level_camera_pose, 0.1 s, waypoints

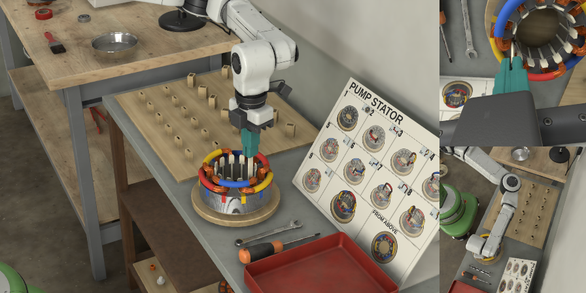R 61 835 1258, 1 100 0, -65 1 76, 2. Base. Camera 1007, -1 55 84, 100 1 0
R515709564501600500435501576002 B500500500

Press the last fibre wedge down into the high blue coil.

R515711565500600500434500575000
